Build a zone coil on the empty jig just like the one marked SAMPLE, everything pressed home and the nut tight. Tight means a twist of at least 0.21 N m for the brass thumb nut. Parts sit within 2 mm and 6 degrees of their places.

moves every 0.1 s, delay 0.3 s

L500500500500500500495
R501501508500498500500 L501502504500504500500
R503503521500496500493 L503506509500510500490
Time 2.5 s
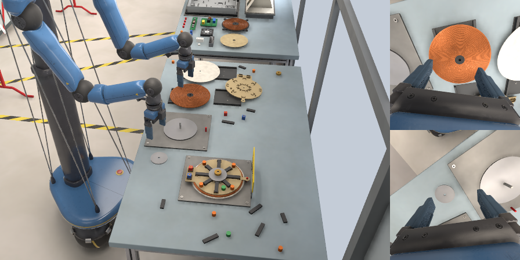C540 R462800599500600500546500589094e386759616 L492800697500600500546500589094e418766714

R505506535500487500500 L504509513500518500500
R507509546500474500497 L505510515500527500500
R508510551500466500500 L505511516500532500500
R507510552500462500500 L506511516500534500500
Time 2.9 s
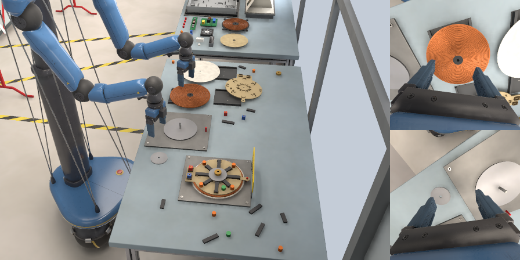C540 R463802608500600500537500593087e386759619 L493803700500600500560500580084e418766715

R507509550500461500500 L505511515500534500500
R507509549501462500500 L505511514500532499500
R508509549501462500500 L504512513500525499500
R507509549501461500500 L504513511500516500500
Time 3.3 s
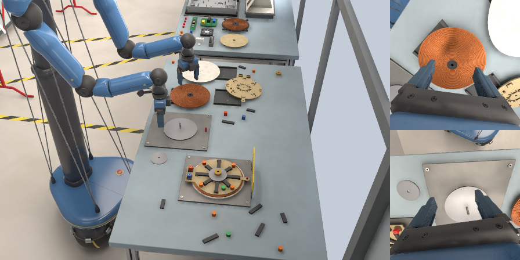C540 R466806630500600499482501598084e387758627 L496808707500600500591501541084e418766717

R507510550500463499500 L503509508500508500500
R508512551500467499500
R507513543501476500500
R504513531501488500500 L499500500501500500500
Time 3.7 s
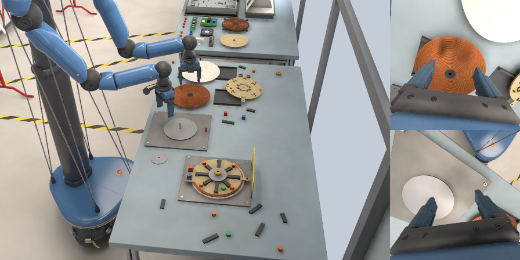C540 R469811652500600499431500572084e391755635 L497813712500600500599500515084e419766718

R502510517
hold
R500500500500500500500
hold
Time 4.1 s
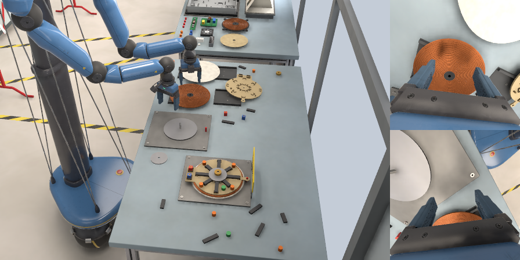C540 R471817667500600500416500554084e396751642 L497813712500600500599500515084e419766718

hold
B502504504
B508513513
B515525524
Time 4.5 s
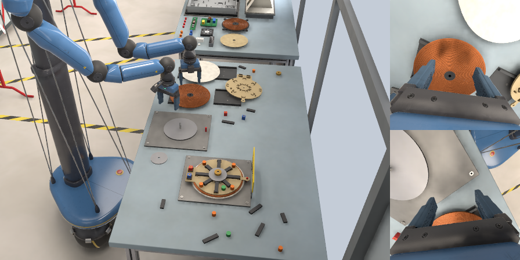C540 R472817667500600500416500554084e396751642 L497813712500600500599500515084e418766718

R504502502500500500500 B521536535
B526544543
R504502504 B528548547
B528549548
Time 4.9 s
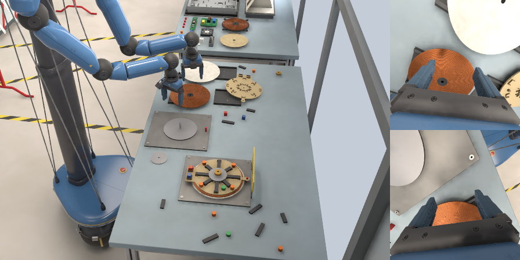C540 R484816684501600501412500547084e408751651 L506812731500600501597499523084e425766729

B525545545
B521538537
B516527527
L497497497 B509515516
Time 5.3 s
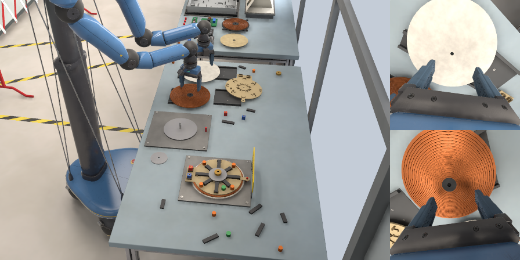C540 R502817714500600500406500535084e432751673 L518814764499600500594501535084e438766753

hold
hold
hold
hold
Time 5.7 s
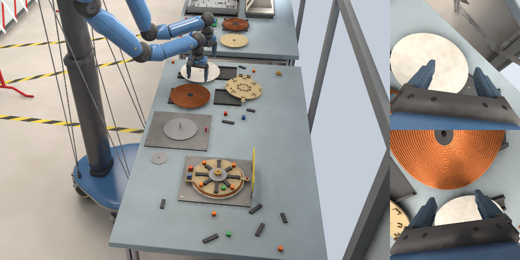C540 R507817727500600500405500530084e440751683 L520814778499600500591501540084e442766762

hold
hold
R499504504500496500500 L500503506500506500500
R496508505500493500500 L498505510500513500500
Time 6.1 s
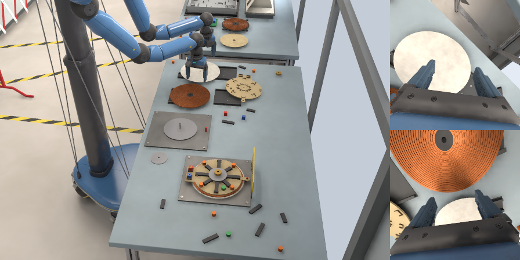C540 R506816726500600500405500530084e440751682 L519813776500600500591500540084e442766762

R494509505500494500500 L496506513500520500500
R496507505500495500500 L496507514500527500500
R498505503 L497508515500529500500
L498509515500528500500
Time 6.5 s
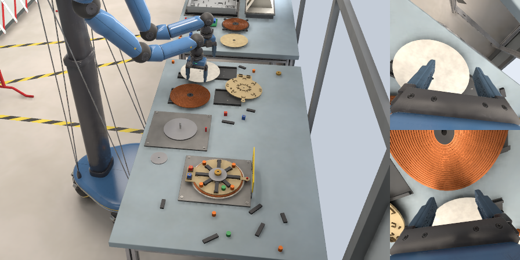C540 R505820728500600500403500523084e440751683 L519815780500600500597500523084e442766763

L499510514500520500500
L499510510500512500500
L499505505
hold
